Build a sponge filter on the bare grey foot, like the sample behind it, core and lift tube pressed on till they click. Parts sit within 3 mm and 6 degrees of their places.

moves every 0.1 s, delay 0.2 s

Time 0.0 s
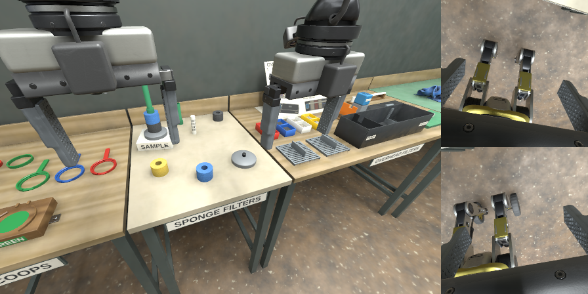C535 R535543317500600500593500538110e602492289 L473536298500600500592500538110e413492259 E478536

hold
B501500497
B504500490
B507500481
B511500471
B514499461
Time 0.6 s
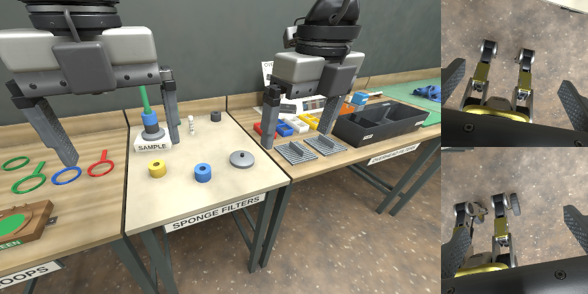C535 R535543317500600500593500538110e602492290 L473536298500600500592500538110e413492258 E478536

R501500500 B517499453
L501500501 B520499445
B523499438
B525499432
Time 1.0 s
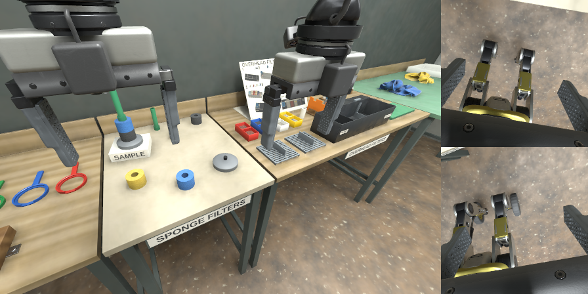C535 R535543316500600500593500538110e601492290 L473536298500600500592500538110e413492256 E478536

B527498428
L501500500 B528498424
B529498421
R501500500 B529498419
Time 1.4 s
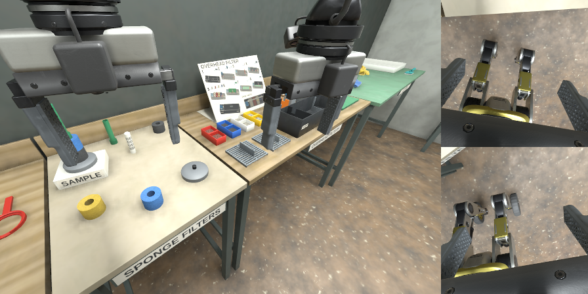C535 R535543316500600500593500538110e601492291 L473536298500600500592500538110e413492255 E478536

B529497419
B529497420
B528498423
B527499426
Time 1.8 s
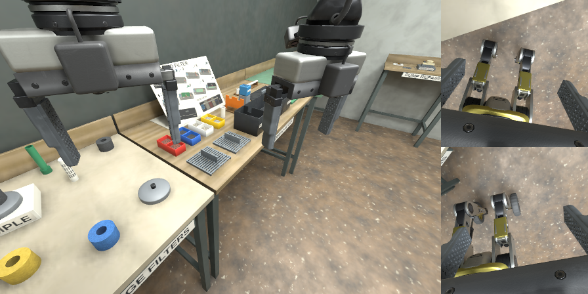C535 R536543316500600500593500538110e601492291 L473536298500600500592500538110e413492255 E478536

B525499431
B523498436
B521498443
R500500500 B518499451
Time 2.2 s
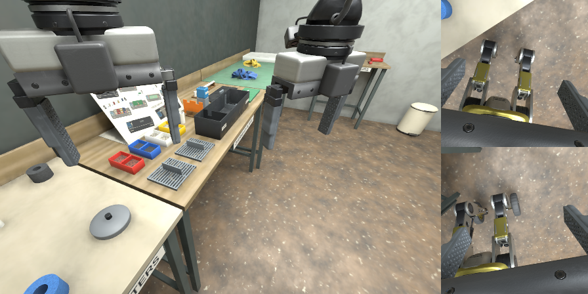C535 R535543316500600500593500538110e601492290 L473536298500600500592500538110e413492256 E478536

R499500500 B515500459
L499500499 B512500468
B508500477
B504500487
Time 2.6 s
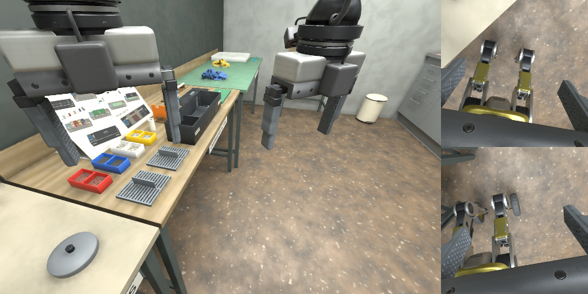C535 R535543317500600500593500538110e602492290 L473536298500600500592500538110e413492257 E478536

R499500499 L499500499
hold
hold
hold
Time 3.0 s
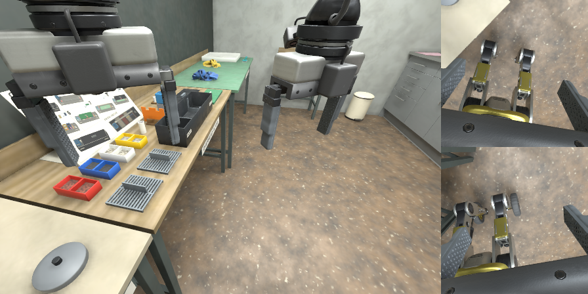C535 R535543316500600500593500538110e602492289 L472536298500600500592500538110e413492259 E478536

hold
E511500
E535501
E567502
E599504
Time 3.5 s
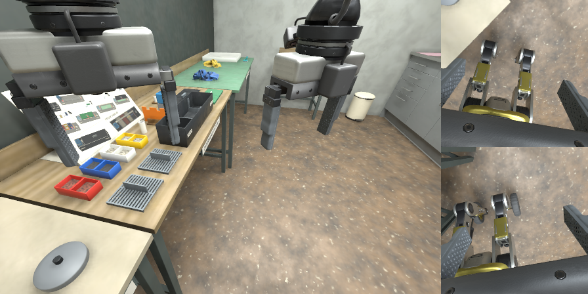C535 R536543316500600500593500537110e602492289 L473536298500600500593500538110e413492260 E478536

E626505
E644505
E653505
E650505
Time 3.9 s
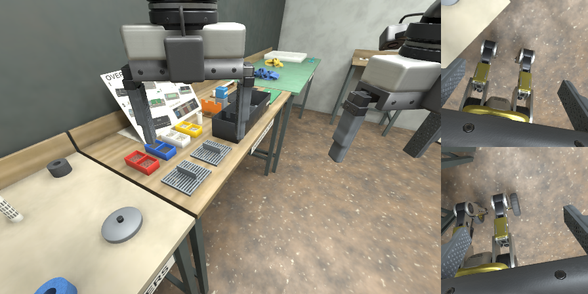C536 R565543299500600500600500502110e617492250 L500536304500600500600500502110e430492289 E499536

E637505
E614504
E583503
E549501
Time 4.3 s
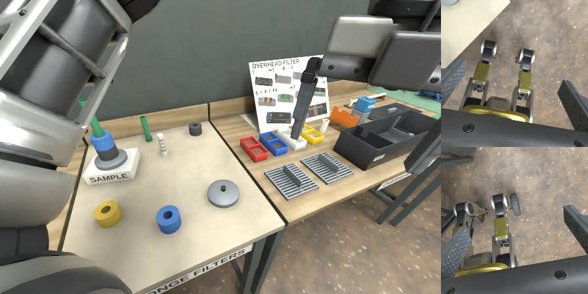C537 R594542248500600500581500441110e607491177 L546535292500600500581500442110e481492321 E536538

hold
hold
hold
hold
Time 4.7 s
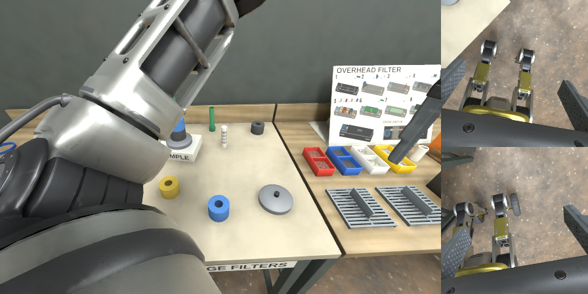C538 R596542222500600500561500421110e588491150 L562535277500600500561500421110e508492324 E552538

hold
hold
L496504509500499500462
L491508519500497499500
L486512531501496499500
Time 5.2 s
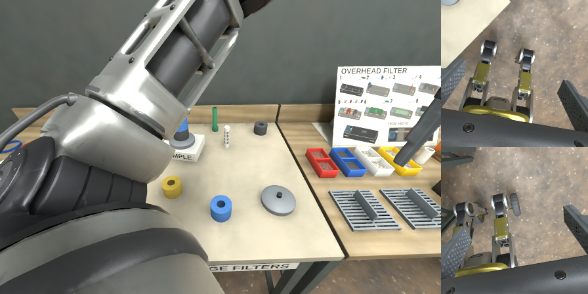C538 R596542221500600500560500420110e587491149 L562535277500600500561500421110e509492324 E553538

L482516539501495499500
L480519544501494499500e465514526
L479520546501493499500
L478519547501493499500
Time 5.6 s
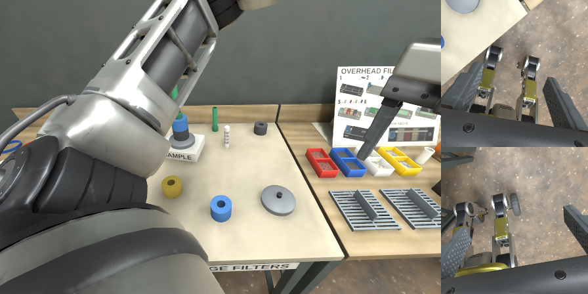C538 R596542221500600500560500420110e587491149 L555541291502600501566500425072e500496333 E553538

L478519547502493499500
L479519547502494499500
L479519547501494499500e462518511
L478520547501493500500
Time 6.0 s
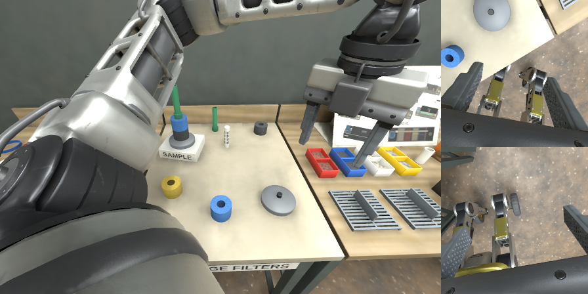C538 R596542221500600500560500420110e587491149 L546550311504600503573500432072e483504342 E553538

L478519547502493499500
L479519547502494499500
L479520547502494499500
L478520547502493499500
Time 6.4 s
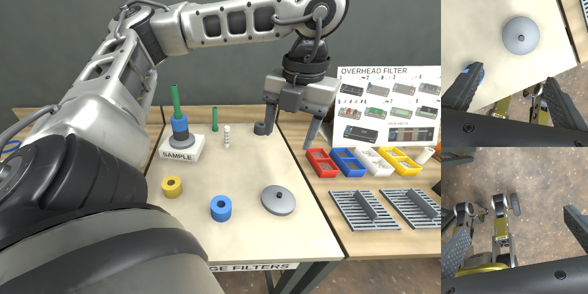C538 R596542221500600500560500420110e587491149 L536558332505600505580499440072e467513346 E553538

L478519547502493499500
L478519547502493500500e476510496
L479519547502494500500e481508496
L479519547502494499500
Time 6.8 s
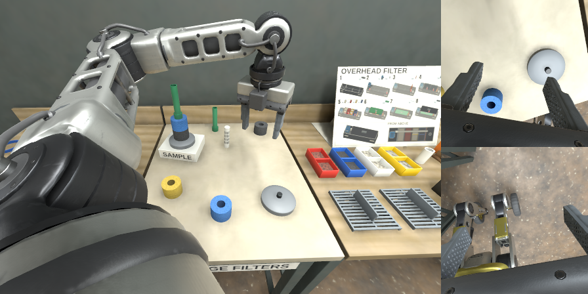C538 R596542221500600500560500420110e587491149 L527567352505600508585500448072e454522346 E553538

L478520546502493499500
L478520547502493499500
L479519546502493499500
L480518544502494500500
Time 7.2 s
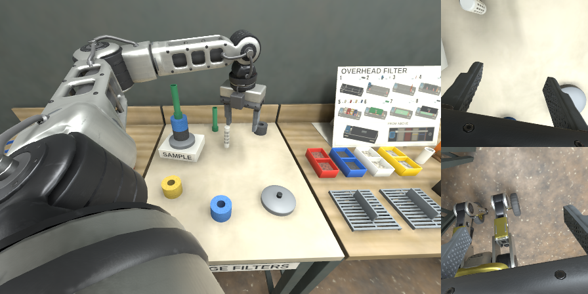C538 R596542221500600500560500420110e587491149 L517575372505599511590500456072e446526345 E553538

L482516540502495500500
L487512530502496499500
L492507519501497499500
L496503509
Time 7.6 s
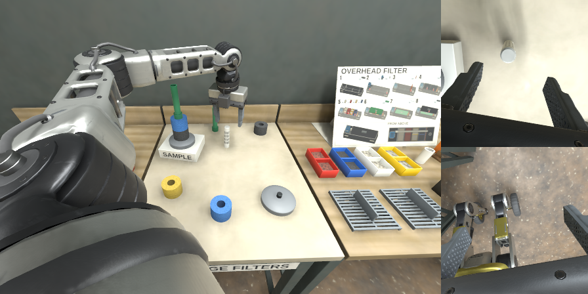C538 R596542221500600500560500420110e587491149 L509583390505599513593500464072e445529345 E553538

hold
L500500500
hold
L500501500500500500470
L501509499
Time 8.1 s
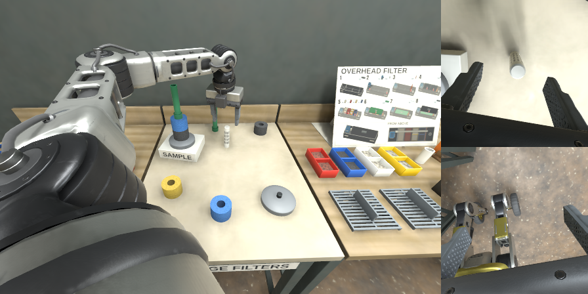C538 R596542221500600500560500420110e587491149 L507584394505599514594500466072e445529345 E553538

L502519498
L503528499
L503534500
L503534502
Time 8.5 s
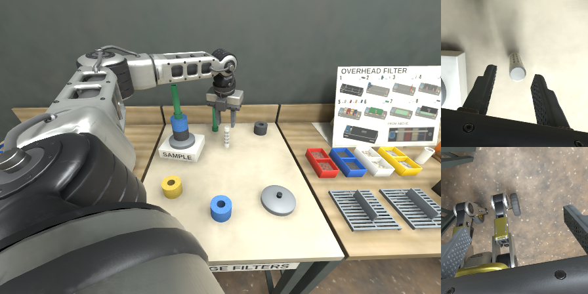C538 R596542221500600500560500420110e587491149 L507588394505599514594500466042e446530345 E553538

L502531503e510503503
L501525503e508502503
L501517503501500500500e506502502
L501509501
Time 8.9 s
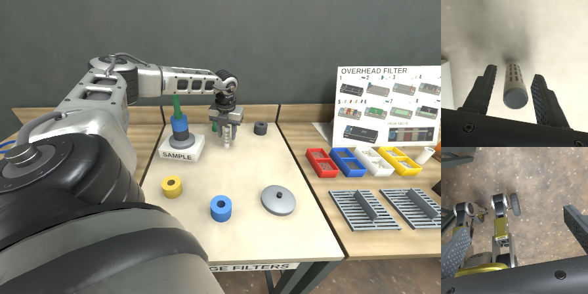C538 R596542221500600500560500420110e587491149 L509603394505599513594500466042e449532346 E553538

L500503500
hold
hold
L500500500500500500460
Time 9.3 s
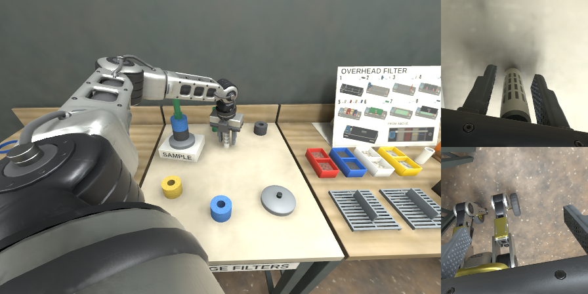C538 R596542221500600500560500420110e587491149 L509607395505599514594500466042e450533347 E553538

L500500500500500500460
L500500500500500500463
hold
L501498500
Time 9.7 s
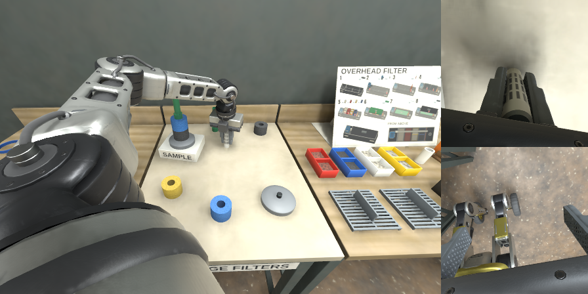C538 R596542221500600500560500420110e587491149 L509607395505599514594500466020e450533347 E553538

L502492497
L505485491
L512484478
L519487465
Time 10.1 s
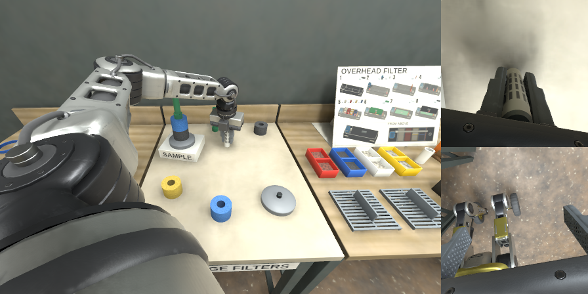C538 R596542221500600500560500420110e587491149 L509605394505599514594500466020e450532346 E553538

L524490457
L526492454
L526493453
L526494453e516494504
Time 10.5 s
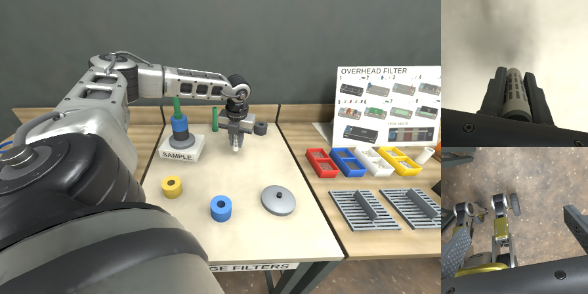C538 R596542221500600500560500420110e587491149 L518600379505599515594500466020e449531346 E553538

L526495453e518491504
L526496453
L525496453
L525496453
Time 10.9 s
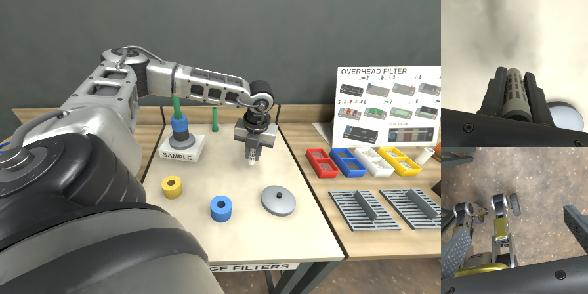C538 R596542221500600500560500420110e587491149 L529597358505599515594500466020e455528348 E553538

L524497456
L522498461
L517499471
L511499481
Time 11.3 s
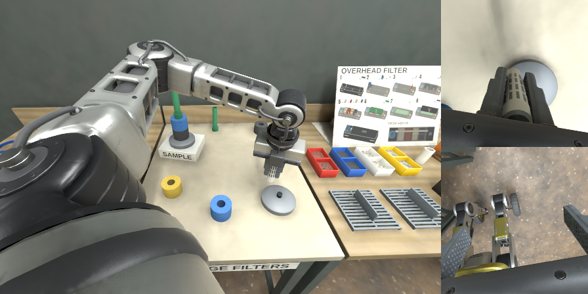C538 R596542221500600500560500420110e587491149 L540595339505599515594500466020e467526349 E553538

L505500491
L501500497
hold
hold
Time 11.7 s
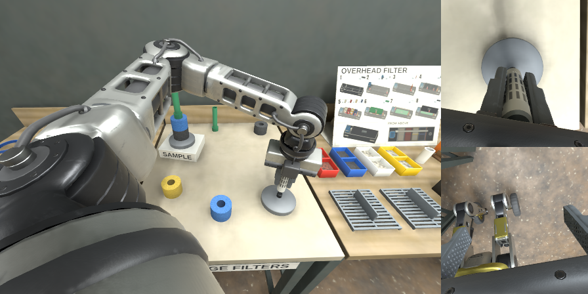C538 R596542221500600500560500420110e587491149 L544595332505599514594500466020e475526349 E553538

L500504499
L500509497
L499512498e503501500
L500512500
L500512500
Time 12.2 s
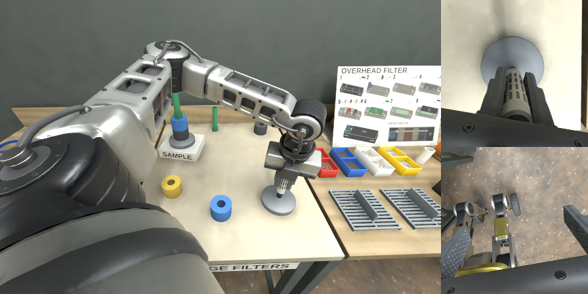C538 R596542221500600500560500420110e587491149 L544597331505599514594500466020e476526349 E553538

L500514500
L500514500
L500516500
hold
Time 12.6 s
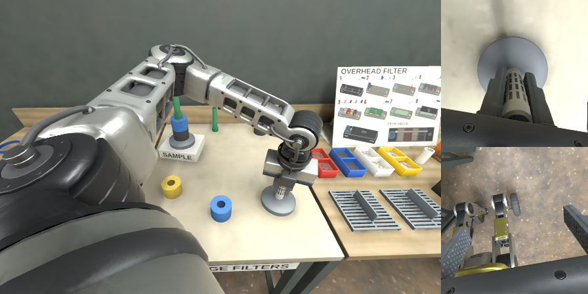C538 R596543221500600500560500420110e587491149 L544602331505599514594500466020e477528349 E553538

hold
L499510500
L499503500
L500498500
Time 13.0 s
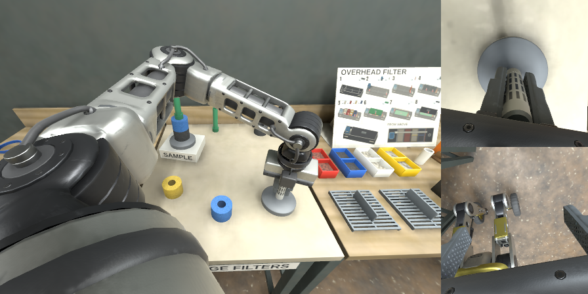C537 R596543221500600500560500420110e587491150 L544602331505599514594500466020e478528350 E553538

L500493500
L500492500
hold
hold
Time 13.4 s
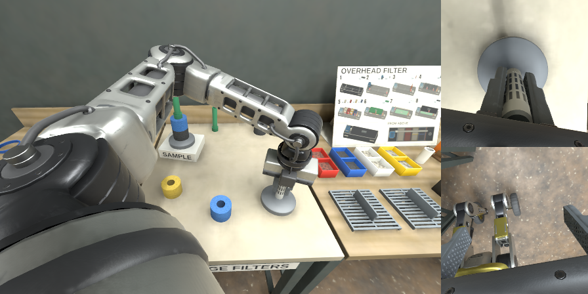C538 R596542221500600500560500420110e587491149 L544601331505599514594500466020e477528349 E553538

hold
L500502500
L500505500
L500504499
hold
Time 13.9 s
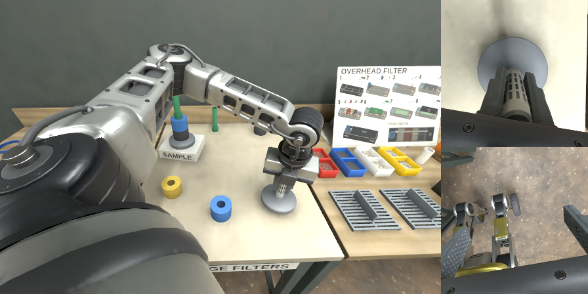C538 R596542221500600500560500420110e587491149 L544601331505599514594500466020e476528349 E553538

L500498500
L500498500
hold
hold
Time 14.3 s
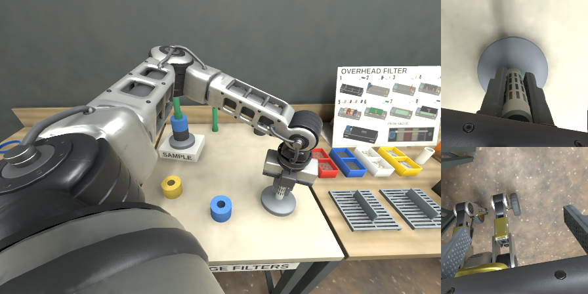C538 R596542221500600500560500420110e587491149 L544602331505599514594500466020e477528349 E553538

L500500500500500500540
L500500500500500500540
L500500500500500500540
L500500500500500500512
hold
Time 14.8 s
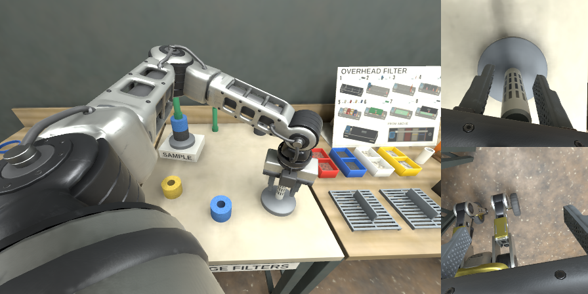C538 R596542221500600500560500420110e587491149 L544602331505599514594500466060e477528349 E553538

hold
L499496500
L499487500
L500481508501500500500
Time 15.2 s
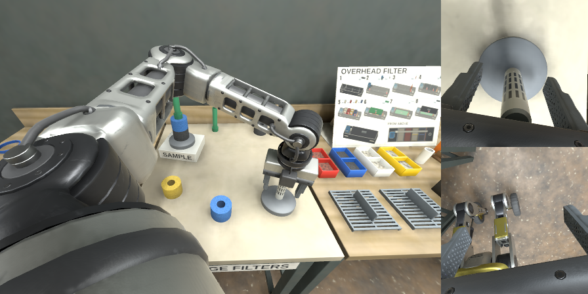C538 R596542221500600500560500420110e587491149 L544601331505599514594500466072e477528349 E553538

L500482522503500499500
L500487537505500498500
L500492549507500497500
L500496555508500497500e486499500
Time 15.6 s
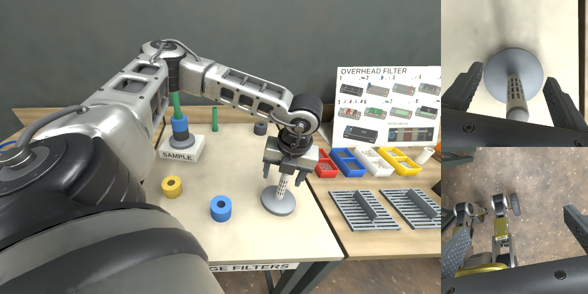C538 R596543221500600500560500420110e587491149 L544594337506598517594500466072e474526349 E553538

L500498557509500497500e490497499
L500499556509500497500e492502500
L499499556509500497500e494504500
L499500556508500497500
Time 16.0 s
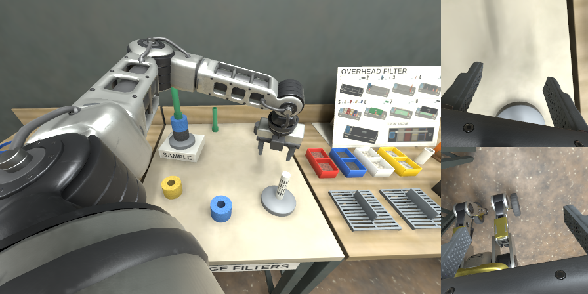C538 R596542221500600500560500420110e587491149 L544592361511595529594500466072e468525349 E553538

L500500556508500497500
L500500556509500497500
L500501555509500497500
L500501553509500497500
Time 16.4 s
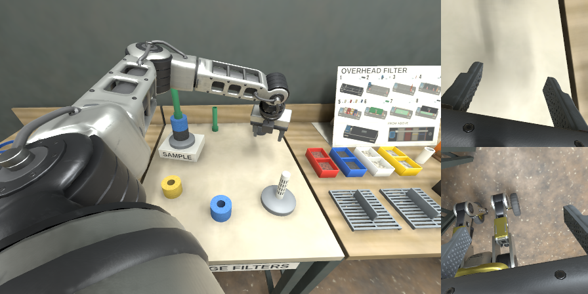C538 R596542221500600500560500420110e587491149 L543592385514591540594500466072e466527349 E553538

L501501550508500497500
L501501541506500497500
L501500529505500498500
L501500516
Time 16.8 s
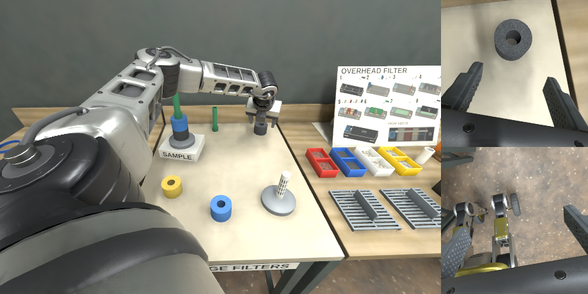C538 R596542221500600500560500420110e587491149 L543593408518585550594501466072e470529349 E553538

L501500506501500499500
hold
hold
hold
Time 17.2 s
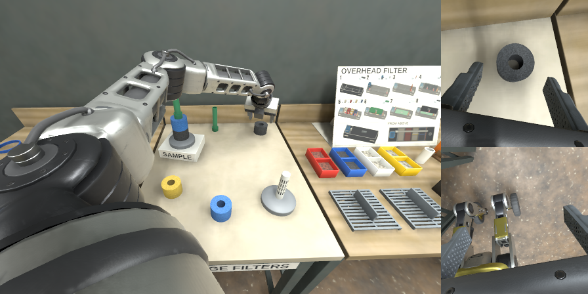C538 R596542221500600500560500420110e587491149 L543593414519583553594500466072e472531350 E553538

hold
L502510503500500500492
L504520507
L506527512
L507528515
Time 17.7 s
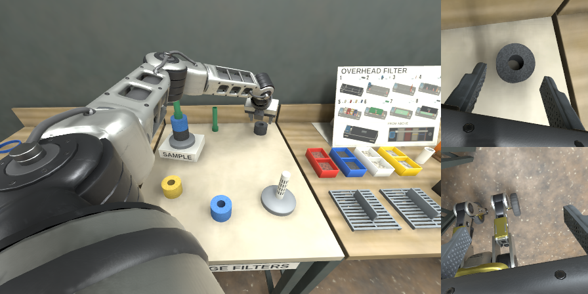C538 R596542221500600500560500420110e587491149 L544595415519583553594500466064e473531350 E553538

L506524513
L504517510
L502508506
hold
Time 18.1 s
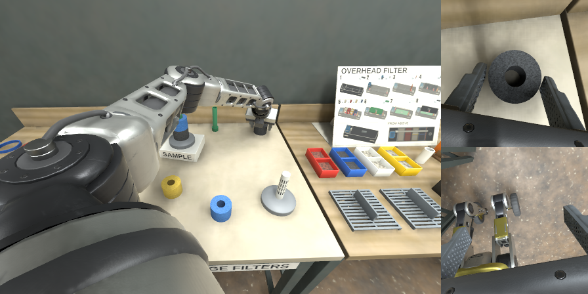C538 R596542221500600500560500420110e587491149 L546606420519583553594500466064e481538349 E553538

L500500500
hold
L500500500500500500488
hold
hold
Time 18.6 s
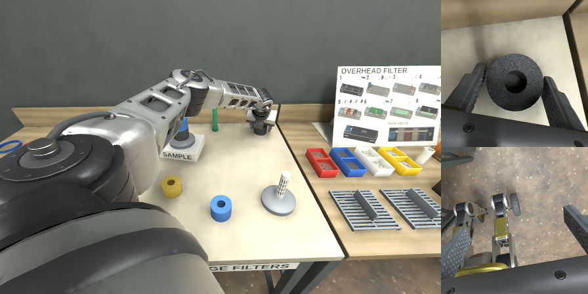C538 R596542221500600500560500420110e587491149 L547608421519583553594500466064e484539348 E553538

hold
hold
hold
L500490499500499500500
L499479495500498500500
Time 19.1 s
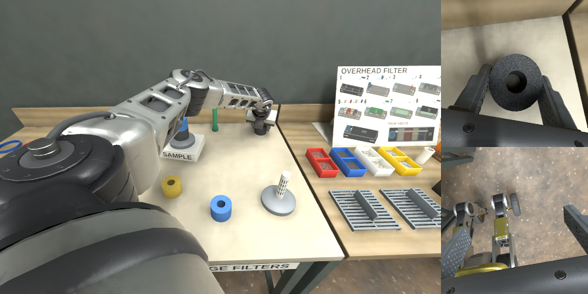C538 R596542221500600500560500420110e587491149 L547608421519583553594500466053e484539348 E553538

L499471484500495500500
L498468471500491500500e483475502
L498469460500488500500
L498473454500486500500
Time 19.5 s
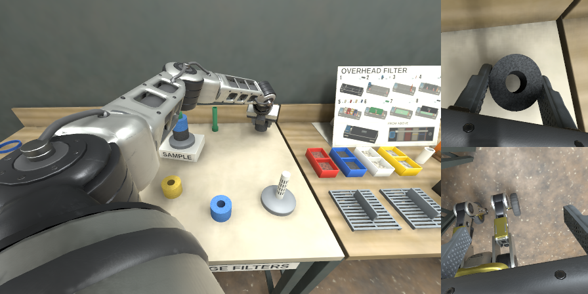C538 R596542221500600500560500420110e587491149 L546600418517583554595500469053e480535349 E553538

L497478450500485500500
L497480449500484500500
L497483448499483501500
L498484447499484501500
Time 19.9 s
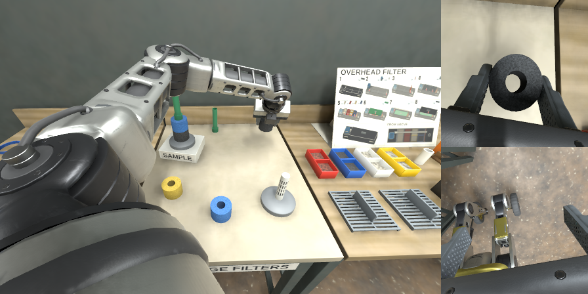C538 R596543221500600500560500420110e587491149 L546589399507582556599500488053e474527349 E553538

L498485446500484500500e513489497
L498486445500483500500e518489496
L498487445499483501500e522489495
L498487445499483501500
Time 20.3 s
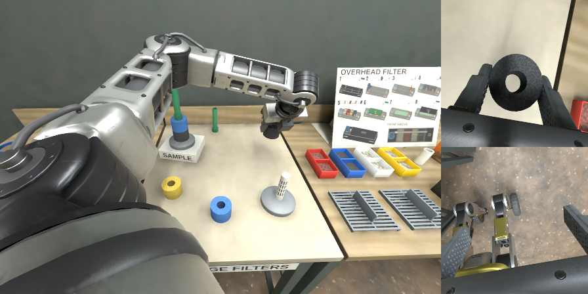C538 R596543221500600500560500420110e587491149 L545581377494582557599499512053e477522348 E553538

L498489444499483501500e527487492
L498490444499484500500e529477487
L498493447500485500500e530469482
L498496452500485500500e528475482
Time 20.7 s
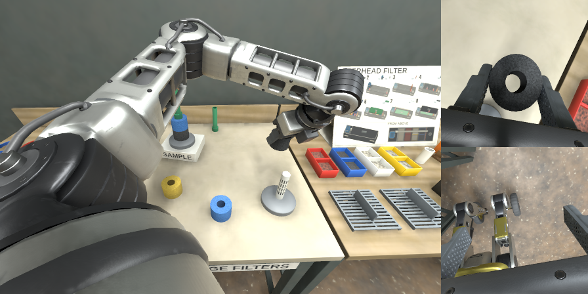C538 R596542221500600500560500420110e587491149 L544575353480582553593500536053e487517346 E553538

L499502465499489501500e521489488
L499507479499494501500e514499494
L499506490499497500500
hold
